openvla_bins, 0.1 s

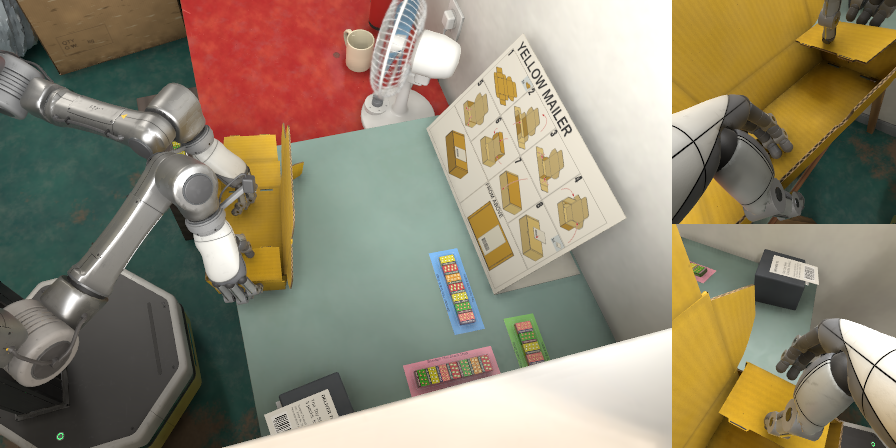R -156 85 1026, 23 24 94, 13 95 -27, 49, tips 13 19 134, 25 83 135, 7 83 135, -11 84 131. L -235 -43 1161, -20 60 77, -96 -28 -3, 48, tips 13 -15 133, 25 -78 135, 7 -79 135, -11 -82 131. Base. Camera 1823, 4 -46 -89

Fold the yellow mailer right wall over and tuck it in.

128 128 128 128 128 128 119 128 128 128 128 128 128 128 128 128 128 128 128 129 128 128 128 125 131 0 129 122 125 128 132 127 128 130 127 128 128 128 128 128 128
